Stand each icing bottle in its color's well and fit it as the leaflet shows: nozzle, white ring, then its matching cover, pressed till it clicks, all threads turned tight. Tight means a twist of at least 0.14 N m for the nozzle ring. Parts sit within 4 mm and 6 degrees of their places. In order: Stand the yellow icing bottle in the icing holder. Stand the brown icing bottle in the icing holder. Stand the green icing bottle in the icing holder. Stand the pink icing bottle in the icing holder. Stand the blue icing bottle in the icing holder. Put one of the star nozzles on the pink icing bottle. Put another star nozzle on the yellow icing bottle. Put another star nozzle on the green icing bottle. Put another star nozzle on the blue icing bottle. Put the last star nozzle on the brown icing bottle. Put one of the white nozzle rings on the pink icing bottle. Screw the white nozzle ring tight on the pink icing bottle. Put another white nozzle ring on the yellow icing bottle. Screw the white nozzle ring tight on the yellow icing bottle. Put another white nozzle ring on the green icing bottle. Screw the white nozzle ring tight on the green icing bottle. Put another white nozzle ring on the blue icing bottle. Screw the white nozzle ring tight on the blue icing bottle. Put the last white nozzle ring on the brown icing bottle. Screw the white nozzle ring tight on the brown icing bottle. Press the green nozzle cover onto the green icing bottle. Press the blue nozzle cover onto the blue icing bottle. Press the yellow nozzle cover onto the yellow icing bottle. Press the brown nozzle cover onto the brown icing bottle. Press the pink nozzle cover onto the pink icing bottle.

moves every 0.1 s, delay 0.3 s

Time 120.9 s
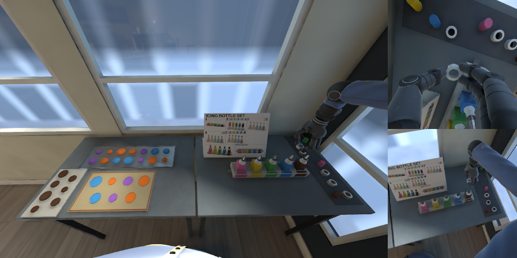C542 R659655380501600501532500405024t500477676i515523677m485523677e676532279

R450487487499466501500e492487508
R450488487499466501500e491486509
R449488487499466501500e490489512
R449488486499466501500e490489512
R449489487500466501500t500525490e488488513
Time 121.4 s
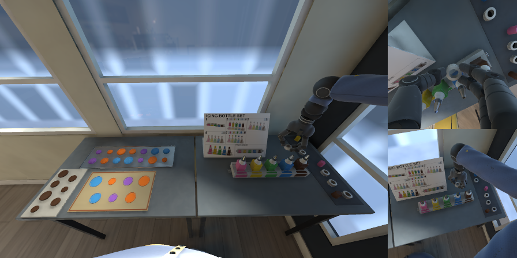C542 R630648372501600500587500451024t500477676i515523677m485523677e672522282

R450490487500466501500e487488514
R449491486499466501500
R449491486499467501500i500479492m500479492
R449493487499466501500t500524490i500480493m500480493
R450493487499466501500i500481493m500481493e478488522
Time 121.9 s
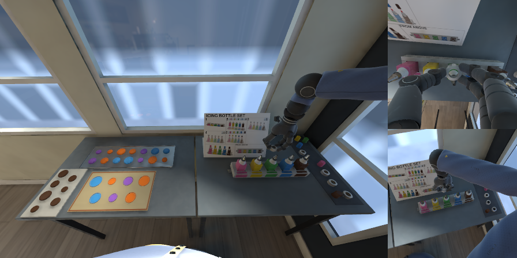C542 R603642365501600501599499515024t500476676i515523677m485523677e664514290

R451495487499468500500t500523491
R454498487500470501500
R464502490500476501500
R475503493500483501500
R486503496500490501500i500482493
